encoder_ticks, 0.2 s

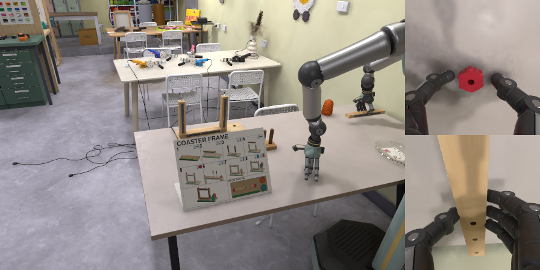R joints 58 49 -101 63 -58 -17 124, 462 -503 816, -8 -26 -96, 95 -30 0, 30, tips 0 -25 144, 23 23 146, 0 23 146, -23 23 146. L joints 56 49 -123 97 -31 -27 -95, 305 295 757, 0 0 -100, 71 -70 0, 47, tips 0 34 145, 23 -102 129, 0 -31 146, -23 -101 130. Torso joints 927. Base. Camera -342 1386 1594, 72 -49 -49, -56 -83 1
2706,2603,902,2760,1389,1859,3455,30,0,-25,144,23,23,146,0,23,146,-23,23,146,2680,2605,648,3146,1697,1737,965,47,0,34,145,23,-102,129,0,-31,146,-23,-101,130,927,0,0,2048

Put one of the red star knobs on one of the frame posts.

2706,2603,902,2760,1388,1859,3456,15,0,-5,137,23,12,142,0,11,142,-23,12,143,2679,2602,648,3142,1699,1738,964,48,0,34,145,23,-103,129,0,-32,146,-23,-103,128,927,0,0,2048
